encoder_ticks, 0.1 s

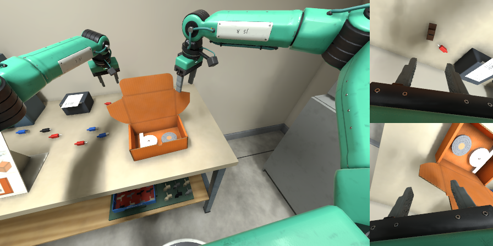R joints 118 33 -109 90 -69 76 -168, 656 -146 233, 15 13 -98, -65 76 0, 71. L joints 100 12 -101 41 -92 77 -134, 871 183 173, 34 11 -93, -29 96 0, 54. Torso joints 481. Base. Camera 137 -20 527, 71 -17 -69, -23 -97 0
3389,2427,810,3070,1258,2914,135,71,3187,2189,895,2515,1002,2922,528,54,481,0,0,2048

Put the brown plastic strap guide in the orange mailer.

3389,2428,811,3070,1259,2914,135,71,3141,2172,886,2474,986,2874,515,54,481,0,0,2048
